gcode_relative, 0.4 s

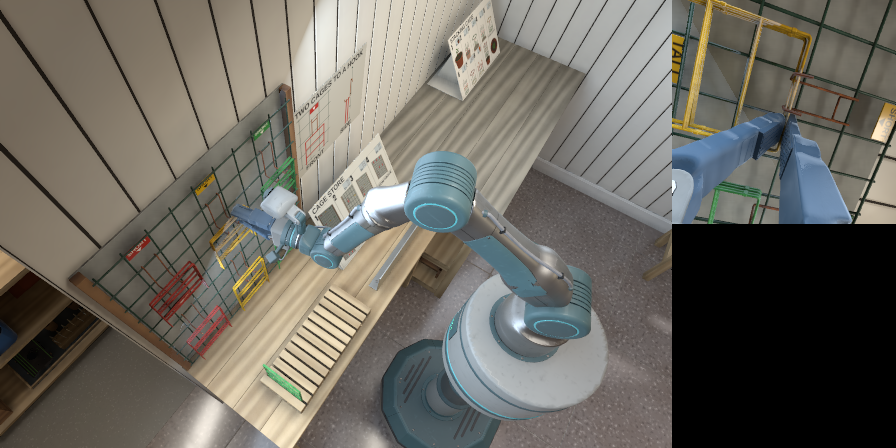R 758 198 544, 98 20 0, 0 0 100, 2. Base. Camera 254 536 1467, 27 -42 -87, -82 -57 2

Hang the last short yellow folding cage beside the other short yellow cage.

G91 G1 X-0.3 Y-0.1 Z1.5 A0.0 B0.0 C0.0 S12.8
